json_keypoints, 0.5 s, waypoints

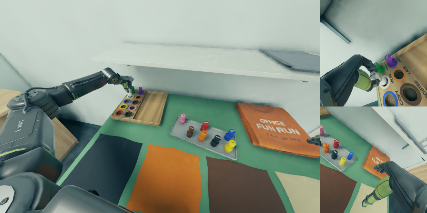R 343 -358 224, 0 0 -100, 100 0 0, 96, tips 15 -12 123, 21 106 124, 4 106 125, -13 107 122, -28 104 102. L 651 443 94, 21 4 -98, -96 -17 -22, 20, tips 15 -26 125, 23 -60 125, 7 -62 125, -10 -43 56, -22 -42 51. Base. Head 18 42. Camera 100 26 512, 71 23 -67, 31 -95 0
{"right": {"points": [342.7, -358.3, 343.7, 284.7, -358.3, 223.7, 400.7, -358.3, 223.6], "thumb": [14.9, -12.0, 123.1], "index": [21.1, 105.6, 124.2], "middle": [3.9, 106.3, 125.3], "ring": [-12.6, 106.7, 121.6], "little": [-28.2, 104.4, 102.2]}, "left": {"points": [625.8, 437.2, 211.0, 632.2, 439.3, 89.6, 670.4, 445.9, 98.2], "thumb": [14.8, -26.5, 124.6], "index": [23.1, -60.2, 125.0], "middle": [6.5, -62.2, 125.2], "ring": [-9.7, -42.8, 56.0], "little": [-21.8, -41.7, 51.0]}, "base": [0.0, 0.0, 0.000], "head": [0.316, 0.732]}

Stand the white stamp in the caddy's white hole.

{"right": {"points": [343.0, -359.1, 343.4, 285.0, -359.0, 223.4, 401.0, -359.1, 223.3]}, "left": {"points": [632.0, 434.9, 205.7, 641.5, 439.2, 85.5, 666.2, 443.4, 90.3], "thumb": [15.9, -42.6, 120.5], "index": [22.3, -54.9, 123.3], "middle": [6.0, -52.3, 121.2], "ring": [-9.8, -43.0, 55.8], "little": [-21.5, -41.7, 51.0]}, "base": [0.0, -0.2, 0.000], "head": [0.307, 0.732]}
